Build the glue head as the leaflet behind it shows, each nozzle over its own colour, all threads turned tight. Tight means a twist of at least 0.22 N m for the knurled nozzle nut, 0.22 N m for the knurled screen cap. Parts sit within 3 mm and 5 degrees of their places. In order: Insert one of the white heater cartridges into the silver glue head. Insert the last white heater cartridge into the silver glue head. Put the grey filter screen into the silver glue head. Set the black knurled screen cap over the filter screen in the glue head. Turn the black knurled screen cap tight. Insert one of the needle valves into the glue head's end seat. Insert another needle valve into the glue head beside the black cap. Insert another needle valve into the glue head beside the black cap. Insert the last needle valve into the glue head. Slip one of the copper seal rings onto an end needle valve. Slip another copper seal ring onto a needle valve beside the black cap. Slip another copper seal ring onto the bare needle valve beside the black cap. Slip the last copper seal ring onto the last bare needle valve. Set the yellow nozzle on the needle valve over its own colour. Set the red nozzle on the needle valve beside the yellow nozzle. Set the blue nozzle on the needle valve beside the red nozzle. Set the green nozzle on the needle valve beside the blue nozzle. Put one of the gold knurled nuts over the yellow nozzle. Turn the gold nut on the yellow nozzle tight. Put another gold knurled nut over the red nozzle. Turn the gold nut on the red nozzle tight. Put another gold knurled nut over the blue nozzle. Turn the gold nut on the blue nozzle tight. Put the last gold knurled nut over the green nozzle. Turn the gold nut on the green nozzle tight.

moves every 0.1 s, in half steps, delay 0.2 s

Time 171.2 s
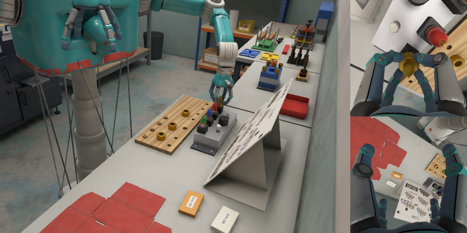C530 R457546423500600500567500574126t500427623i572500623m500572623r428500623e391512399 L556632521500600500427500432027t500520623i520500623m500480623r479500622e545549587

L498496502500622500500
L498496502500622498500
L498496502500622498500t500488495i483500492m500517492r515500493
L500496502500622500500t500496498i494500498m500506498r505500498
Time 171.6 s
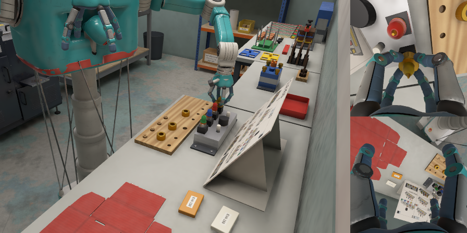C530 R457546423500600500567500574126t500427623i572500623m500572623r428500623e391512399 L556632521500600500401500514027t500520623i520500623m500480623r479500622e545548586

L500496502500614500500t500501500i501500500m500499500r499500500e502490496
L500496502500572500500t500502500i502500500m500498500r498500500
Lt500503500i503500500m500497500r497500500
L498498500500504500500t500503500m500497500r497500500
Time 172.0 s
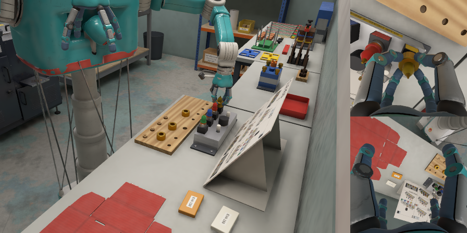C530 R457546423500600500567500574126t500427623i572500623m500572623r428500623e391512399 L556632521500600500444500583031t500522623i522500623m500478624r478500622e545547586

Li502500499r498500500
Lm500498500
Lt500501500i502500500
L498498500500474500500t500501500r499500500
L498498502500430500500m500499500r498500501
